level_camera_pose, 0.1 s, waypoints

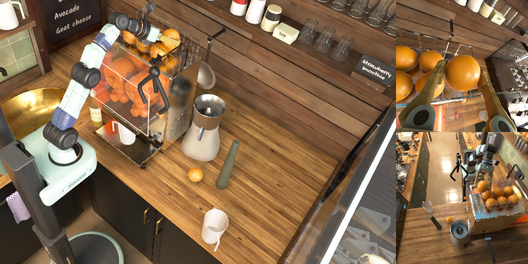R -6 735 1068, 74 50 44, 59 -19 -78, 65. Camera 2264, 10 76 65, 99 -13 0
R499684517574550544559481422065

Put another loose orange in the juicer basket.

R498689517570558542561482422060
